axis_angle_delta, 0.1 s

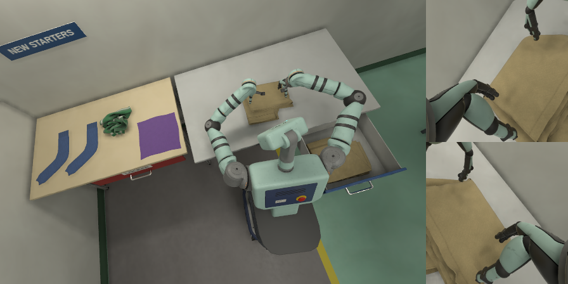R 630 -143 877, -18 -4 -98, 96 21 -18, 68, tips 13 -1 105, 17 79 107, 4 80 105. L 631 56 879, -18 3 -98, -97 17 19, 67, tips 13 -1 105, 18 -79 106, 4 -81 105. Base. Camera -79 230 1986, 38 8 -92, -13 -98 -14

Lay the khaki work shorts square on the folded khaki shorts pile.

right position: 3.0 -0.3 0.0; rotation: -0.03 -0.13 -0.99 3.6; gripper: 6.2; thumb: 0.0 0.6 0.1; index: 0.0 0.1 0.0; middle: 0.0 -0.3 0.0
left position: 3.0 -0.1 0.0; rotation: -0.07 -0.37 0.93 2.7; gripper: 6.2; thumb: 0.0 0.0 0.0; index: 0.0 0.1 0.0; middle: 0.0 0.3 0.0
base: 0.0 0.0 0.0
